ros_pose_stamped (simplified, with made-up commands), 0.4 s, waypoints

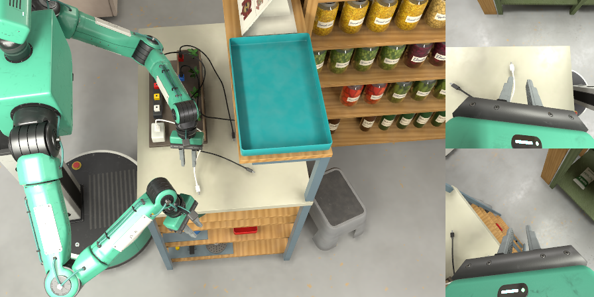R 484 -477 202, 38 -27 -89, -58 -82 1, 28. L 489 -201 124, -7 -45 -89, -97 25 -6, 29. Base. Camera 512 -987 1649, 6 47 -88, 99 -15 -1
right_pose: {position: {x: 0.4843, y: -0.4774, z: 0.2020}, orientation: {x: 0.926, y: -0.292, z: 0.227, w: 0.076}}
right_gripper: {position: 0.0277}
left_pose: {position: {x: 0.4895, y: -0.2014, z: 0.1242}, orientation: {x: 0.588, y: -0.774, z: 0.165, w: 0.170}}
left_gripper: {position: 0.0285}
base: {forward: 0.0000, left: 0.0000, turn_left: 0.000}

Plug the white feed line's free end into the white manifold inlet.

right_pose: {position: {x: 0.4843, y: -0.4774, z: 0.2023}, orientation: {x: 0.926, y: -0.292, z: 0.227, w: 0.076}}
left_pose: {position: {x: 0.5083, y: -0.2441, z: 0.0478}, orientation: {x: 0.708, y: -0.670, z: 0.158, w: 0.155}}
